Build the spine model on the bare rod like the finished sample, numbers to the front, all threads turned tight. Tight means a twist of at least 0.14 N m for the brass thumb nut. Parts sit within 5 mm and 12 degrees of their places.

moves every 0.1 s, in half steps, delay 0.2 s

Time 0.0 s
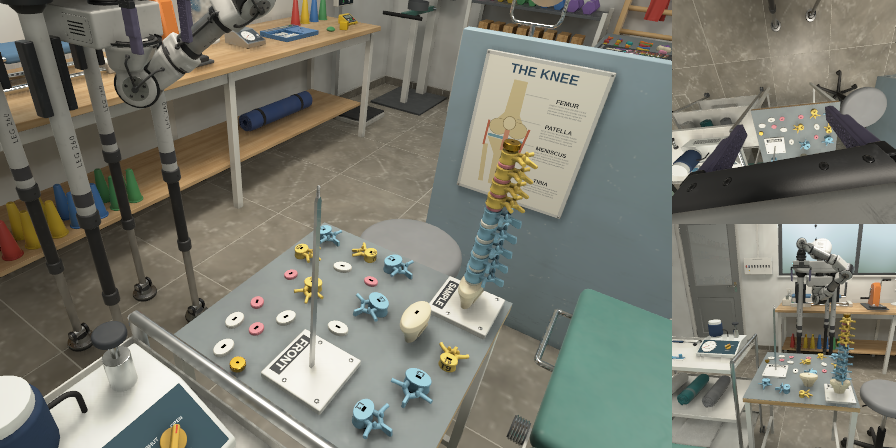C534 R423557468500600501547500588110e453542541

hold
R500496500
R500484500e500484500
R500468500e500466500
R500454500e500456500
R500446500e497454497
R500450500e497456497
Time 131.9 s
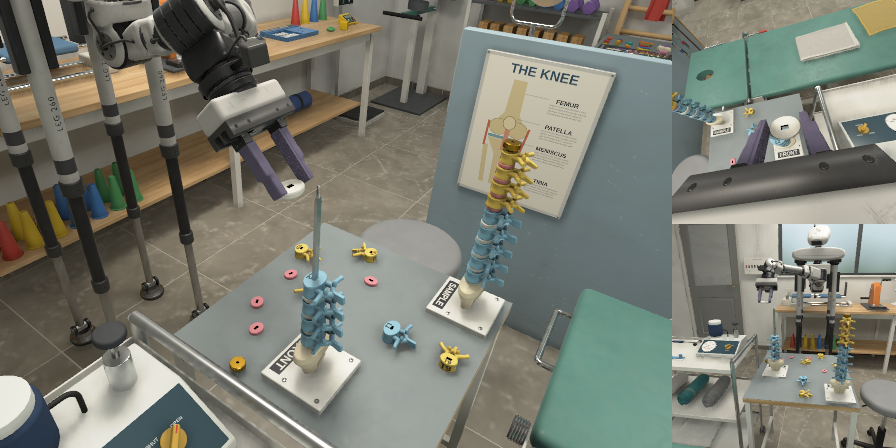C534 R491576377556573461443500418043e453548490

R524504523
R511510510
R503514503
R500516500
R500516500
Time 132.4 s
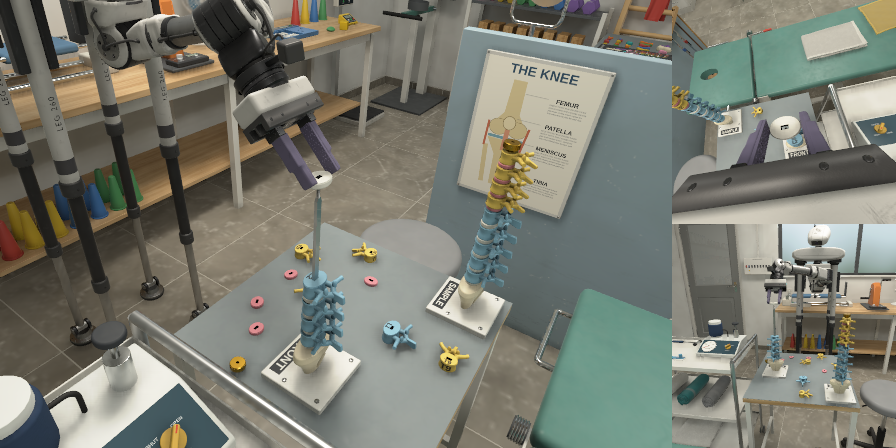C534 R497577383556573461443500418043e457549495

hold
hold
hold
R500522500
R500548500
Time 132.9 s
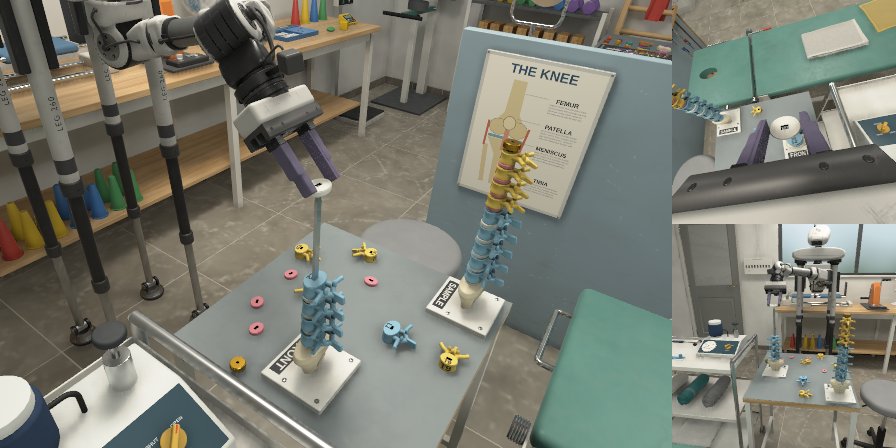C534 R497579383556573461443500418043e457549495

R501574498
R501590498
R500602500
R500602500
R500592500
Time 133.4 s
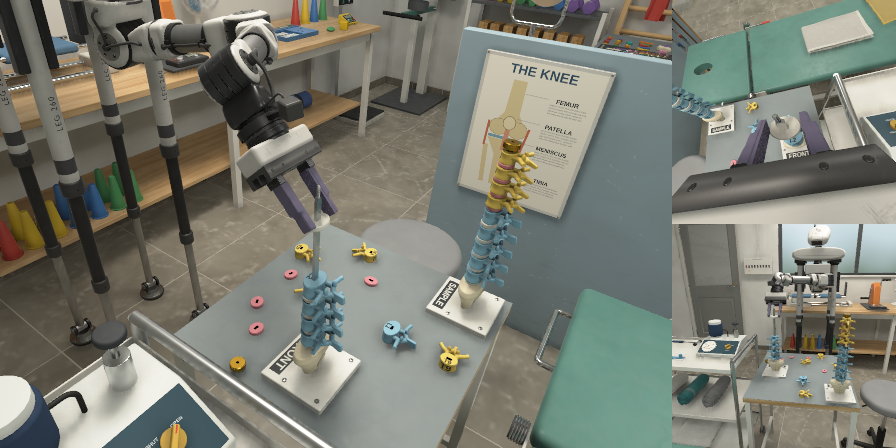C534 R497599383556573461443500418043e460559497

R500578500
R500556500
R500538500500502500514
R500518500
hold
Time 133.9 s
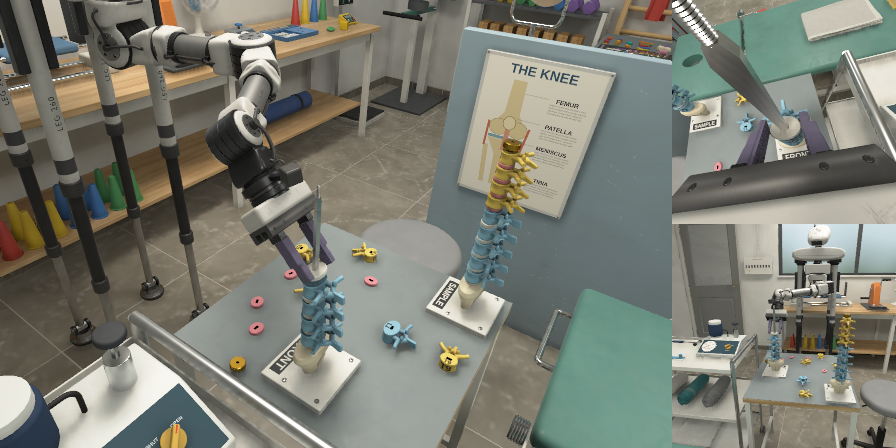C534 R497617383556573460442499418043e461568497

R500500500
hold
hold
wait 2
R481494512
R461490529500500500503
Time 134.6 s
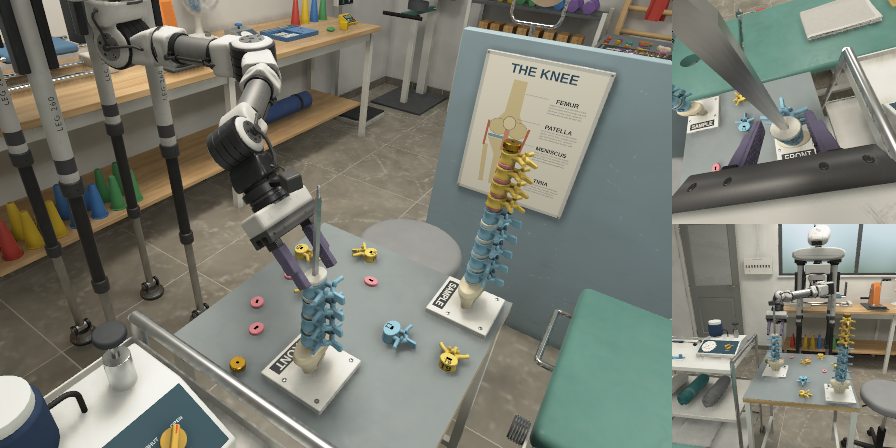C534 R497618383555573460442499418057e461568497

R452498547
R458516562
R485546567
R515572567502498501503
R539584558
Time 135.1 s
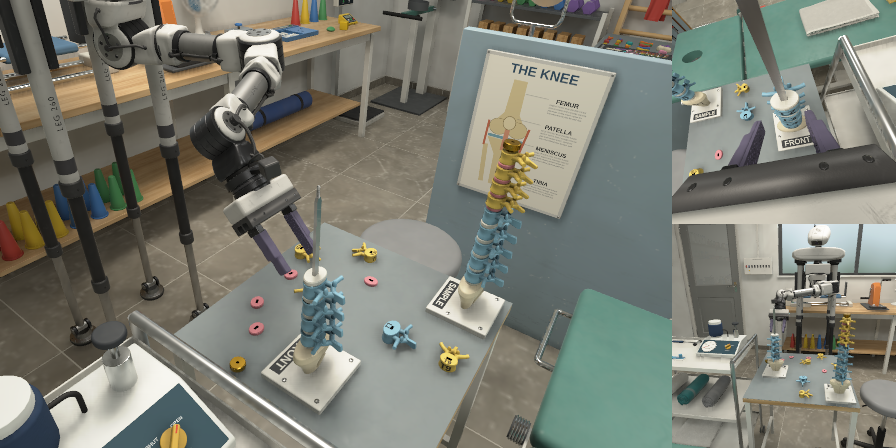C534 R488619394556573460442499419060e465568509

R555580549
R570572537e505532527
R580566525
R588560513
R591556506
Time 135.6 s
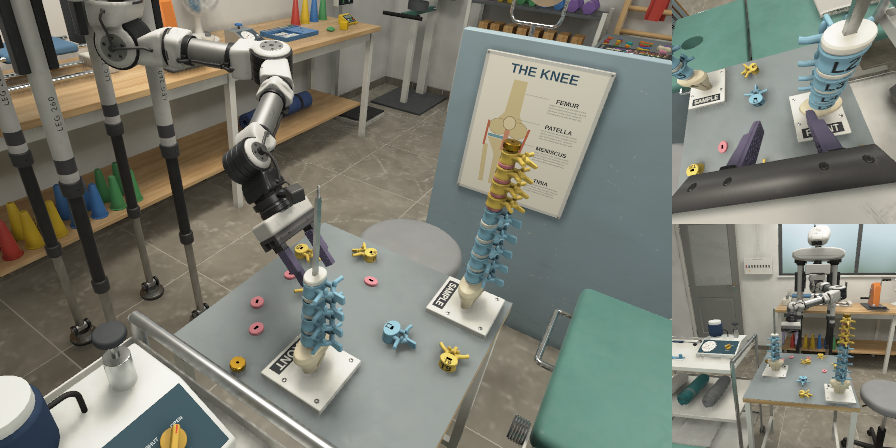C534 R502640406556573461443500418060e467577519

R592556498501502498500
R591554493
R580554487
R566550487
R545544486
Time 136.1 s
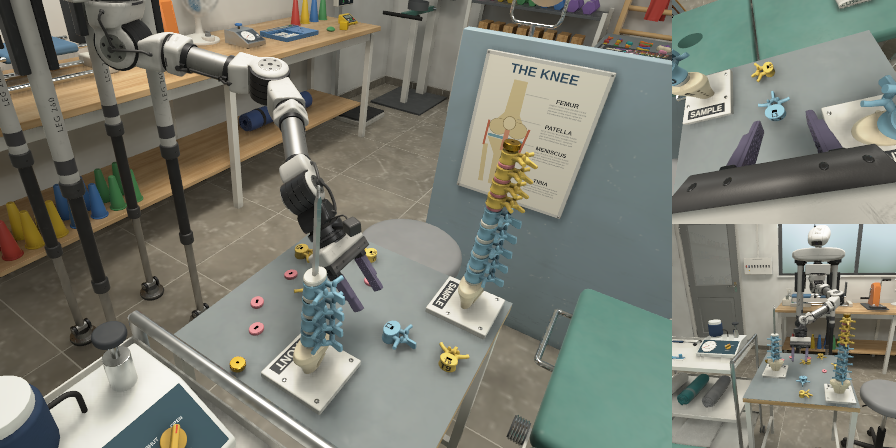C534 R526655406556573461442500418060e464587511

R527534488
R511518493
hold
hold
hold
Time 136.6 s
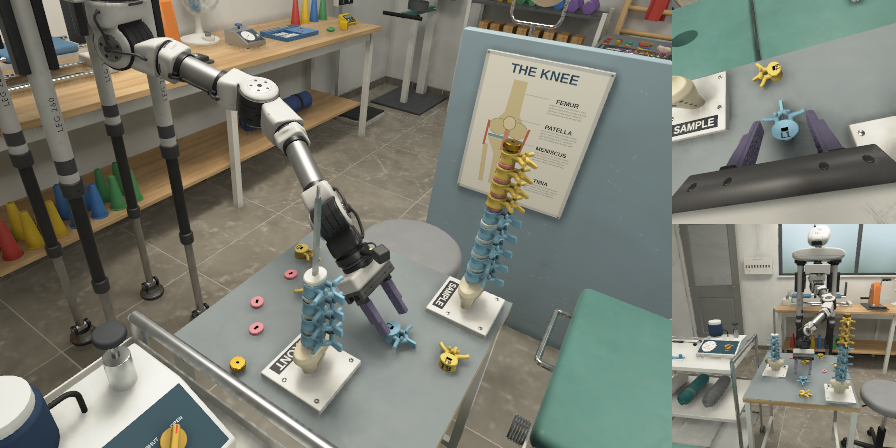C534 R535664404556573461442500418060e461593503

R501500498
R502512501
R501534503
R501544503
R501540503
R502524501
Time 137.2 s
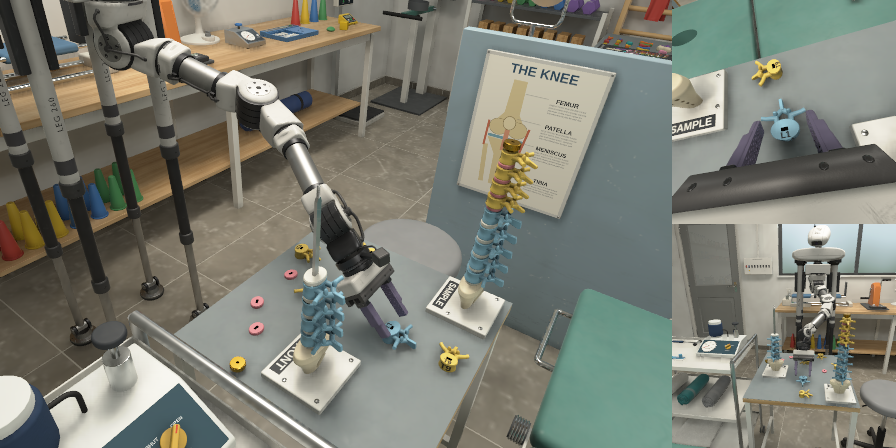C534 R535669404556573461442500418060e459596501

hold
hold
R500498500500500500478
hold
hold
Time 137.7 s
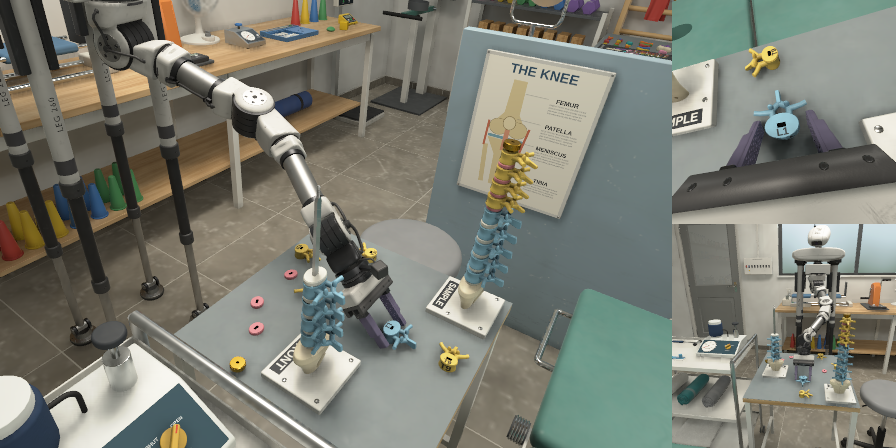C534 R535673404556573461442500418060e458598500

hold
hold
R500500500500500500492
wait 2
R500476500
R499448502
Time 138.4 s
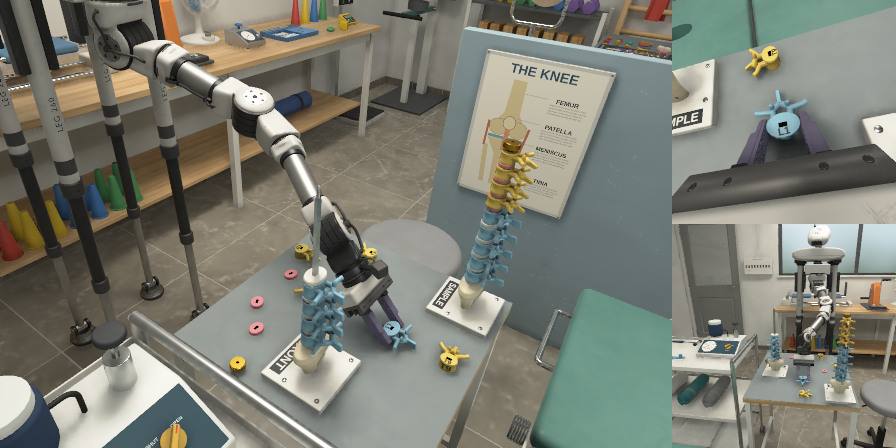C534 R535673404556573461442500418042e458598500

R498420506e525448532
R492406510
R487396513
R484394516
R482394515
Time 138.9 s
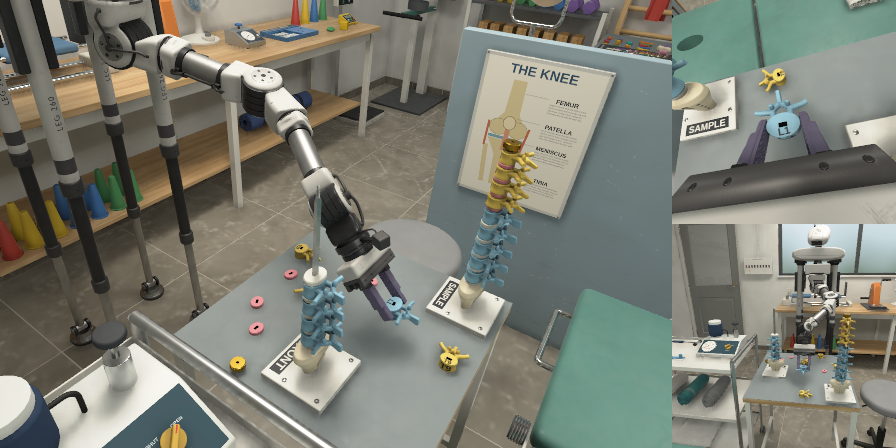C534 R533652406556573461442500418042e464585509

R480394514
R479394512
R480394510499498502500
R478394507e501436522
R476394502
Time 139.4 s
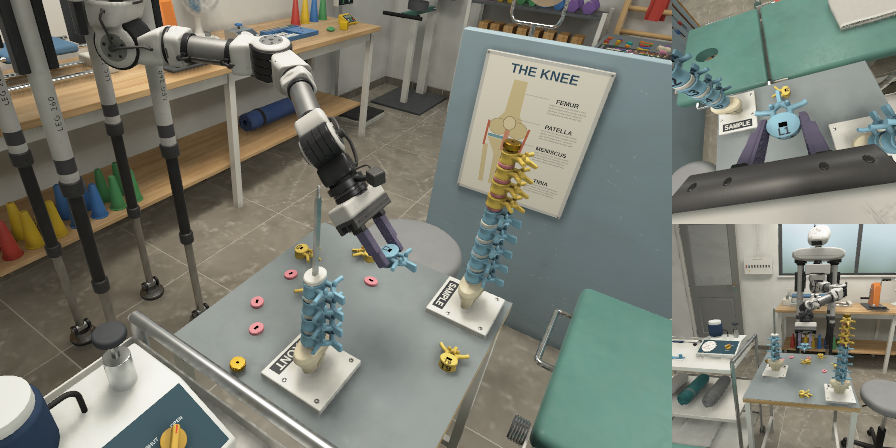C534 R528624410556573461443500418042e468569519

R473394497
R473396493
R470398488
R467400485
R460402476
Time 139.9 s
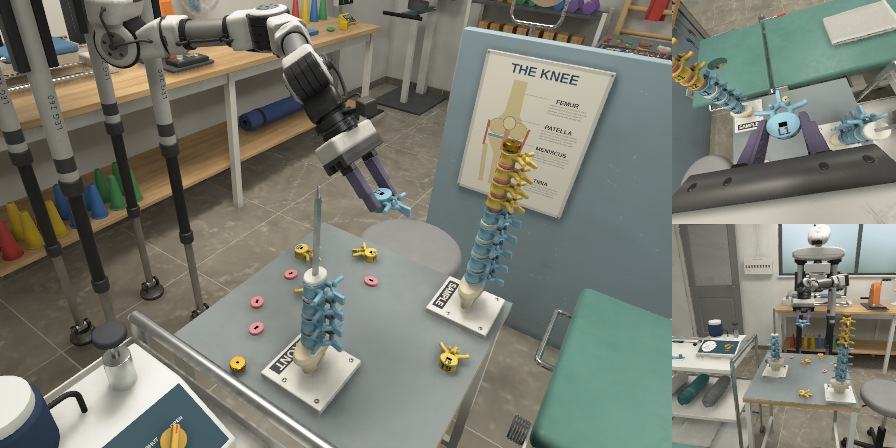C534 R521596409556573461443500418042e466554520

R453410469
R445432462
R444454460
R451480464
R463498472
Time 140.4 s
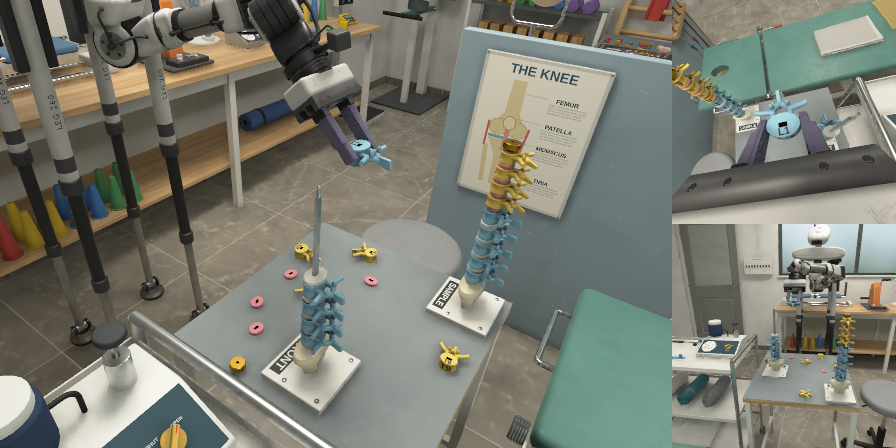C534 R508575401556573461443500418042e462543513

R481504487
R493502496
hold
hold
R491500476500502500500
R480500453
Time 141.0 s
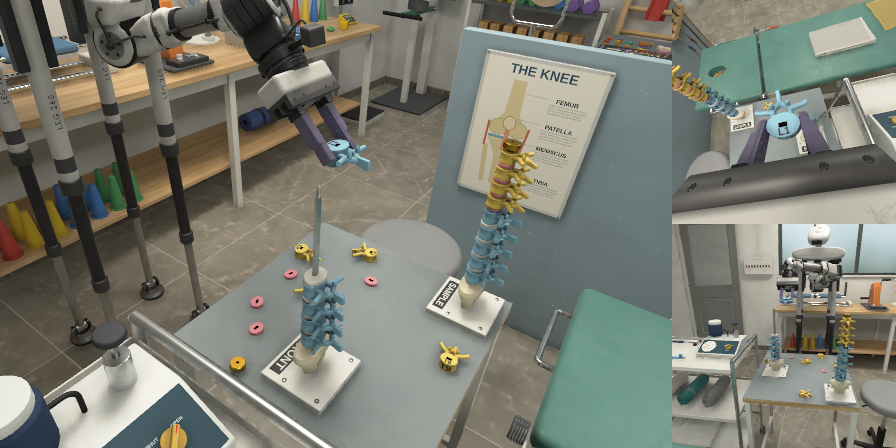C534 R503575398556573461443500418042e461542510

R474500440500504500500
R476500441
R483500456498502499500
R488504475
R495508490
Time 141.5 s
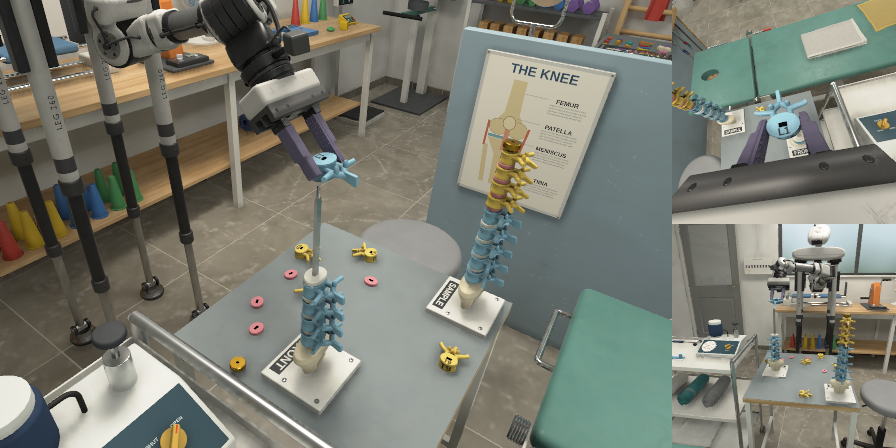C534 R498575384555573460441500419042e457544498

R499512497
R500514500
R500514500
R500510500
hold
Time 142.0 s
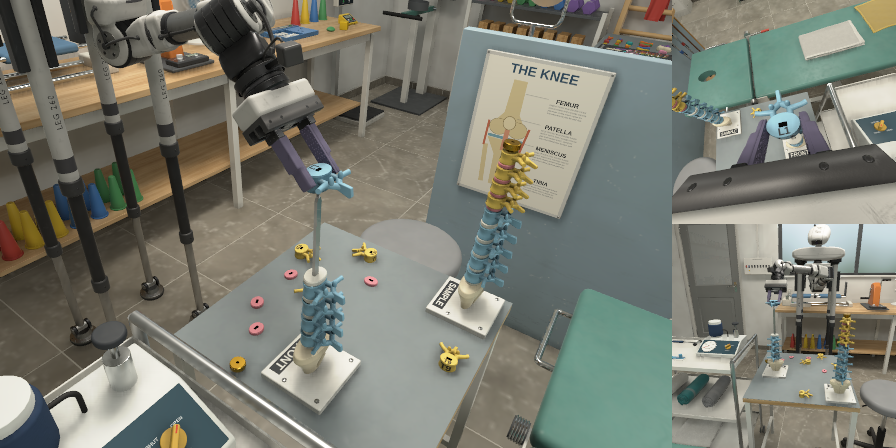C534 R497578383555573459441500419042e457545497

hold
R500520500
R500544500
R502570501
R502590501
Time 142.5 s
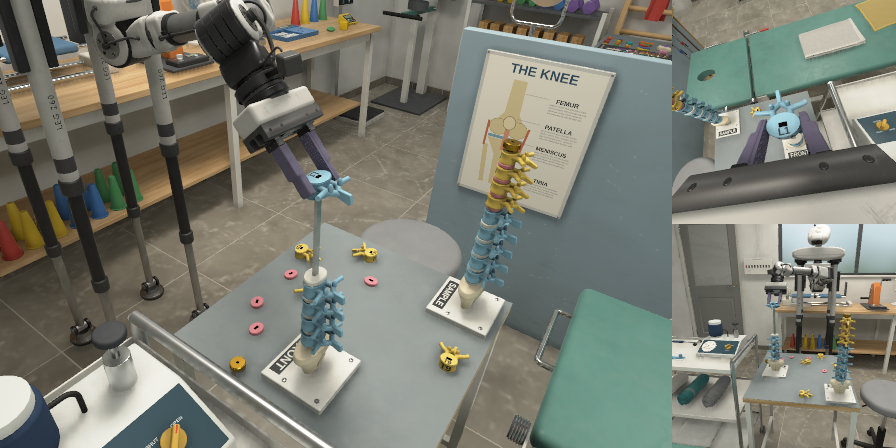C534 R497583383555573459441500419042e457547497

R500598500
R500596500
R500586500
R500572500
R500552500
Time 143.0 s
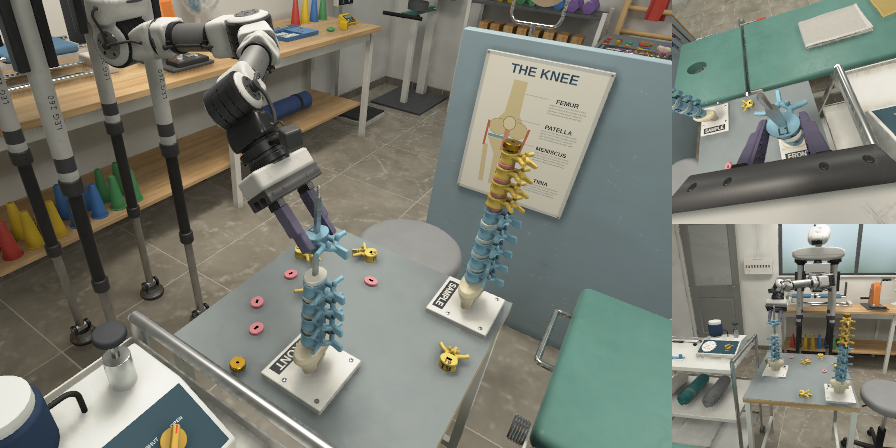C534 R497607383555573459441500419042e460558498

R500536500500502500514
R500518500
hold
hold
hold
